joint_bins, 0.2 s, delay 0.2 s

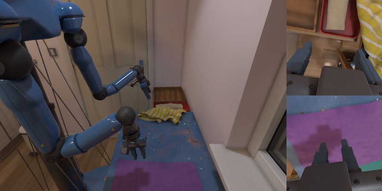R joints -11 -3 123 -2 -110 -80, 425 -156 942, 17 0 -98, 98 0 17, 30. L joints 38 4 108 13 -95 -36, 453 447 924, 36 0 -93, -1 -100 -1, 88. Torso joints 738. Base. Camera 494 -612 1504, -7 87 -48, 100 6 -5

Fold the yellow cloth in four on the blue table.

128 128 128 128 128 128 81 117 129 132 118 117 113 222 128 128 128 128
